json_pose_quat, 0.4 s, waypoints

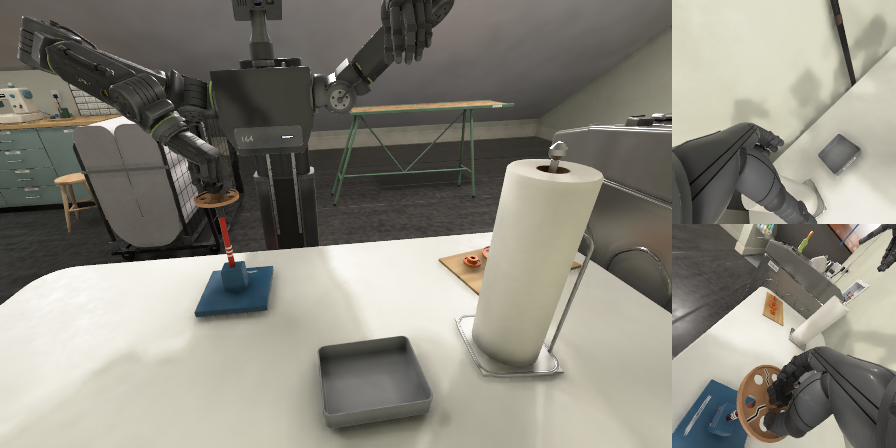R 432 -77 276, 0 -1 -100, 18 98 -1, 38, tips 12 14 104, 20 65 106, 5 65 105, -9 34 52, -19 33 47. L 495 279 499, 0 0 -100, -100 0 0, 81, tips 13 10 103, 18 -89 104, 3 -90 105, -11 -90 102, -24 -88 86. Base. Camera 1049 159 487, -89 2 -45, 5 100 -4
{"right": {"position": [0.432, -0.077, 0.276], "rotation": [0.001, -0.093, -0.996, 0.007], "gripper": 0.038, "thumb": [0.012, 0.014, 0.104], "index": [0.020, 0.065, 0.106], "middle": [0.005, 0.065, 0.105], "ring": [-0.009, 0.034, 0.052], "little": [-0.019, 0.033, 0.047]}, "left": {"position": [0.495, 0.279, 0.499], "rotation": [0.001, 0.707, -0.707, 0.000], "gripper": 0.081, "thumb": [0.013, 0.010, 0.103], "index": [0.018, -0.089, 0.104], "middle": [0.003, -0.090, 0.105], "ring": [-0.011, -0.090, 0.102], "little": [-0.024, -0.088, 0.086]}, "base": [0.000, 0.000, 0.000]}

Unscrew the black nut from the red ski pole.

{"right": {"position": [0.429, -0.075, 0.277], "rotation": [0.003, -0.376, -0.927, -0.001], "gripper": 0.039, "ring": [-0.009, 0.034, 0.054], "little": [-0.019, 0.034, 0.049]}, "left": {"position": [0.495, 0.281, 0.498]}}
